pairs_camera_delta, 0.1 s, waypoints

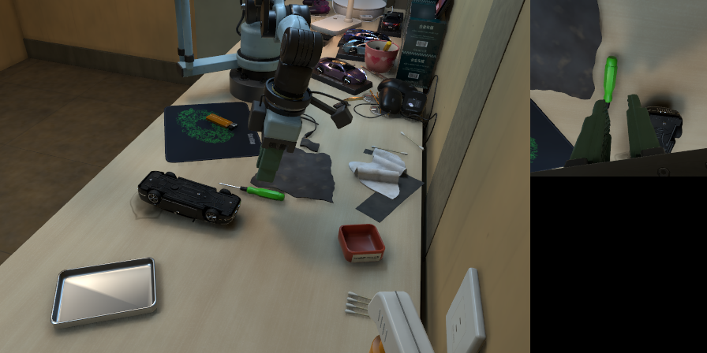R 2 -14 706, -22 75 63, 1 65 -76, 22. Camera 484, 4 -80 -60

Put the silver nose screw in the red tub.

position x=-30 y=+9 z=-31 rotation rx=+7.2 ry=-30.4 rz=-28.6 grip=-11
